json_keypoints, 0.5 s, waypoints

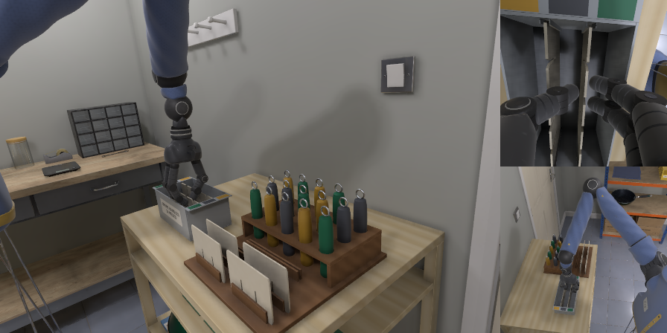R 550 -333 101, -6 1 -100, -98 17 7, 12, tips 0 -18 177, 15 16 178, -15 17 178. Base. Camera 67 -1084 432, 68 67 -28, 68 -73 -10
{"arm": {"points": [558.1, -334.6, 220.4, 565.9, -335.9, 99.6, 534.9, -330.3, 101.7], "thumb": [0.0, -17.6, 176.7], "index": [15.2, 16.5, 177.8], "middle": [-15.2, 16.5, 177.8]}, "base": [0.0, 0.0, 0.000]}

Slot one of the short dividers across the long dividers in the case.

{"arm": {"points": [556.6, -336.8, 277.5, 565.2, -338.2, 156.7, 532.5, -332.4, 158.9], "thumb": [0.0, -17.8, 176.7], "index": [15.2, 17.1, 178.3], "middle": [-15.2, 17.0, 177.9]}}
